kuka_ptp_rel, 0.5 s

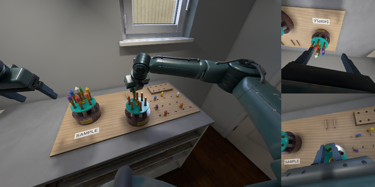R joints 97 25 -91 93 70 -73 -124, 570 -36 192, 50 15 -85, 29 -96 0, 22. L joints 82 69 -50 123 -97 103 50, 428 306 285, 45 2 -89, -3 100 0, 90. Torso joints 402. Base. Head -8 36. Camera 116 -12 495, 80 -11 -59, -14 -99 0

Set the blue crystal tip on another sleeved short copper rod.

R: PTP_REL {A1 2.17, A2 0.04, A3 1.24, A4 -0.99, A5 2.42, A6 -1.81, A7 -1.25}
L: PTP_REL {A1 -0.15, A2 0.08, A3 -0.05, A4 0.12, A5 -0.09, A6 -0.16, A7 0.04}
SET_torso({t1 1.1})
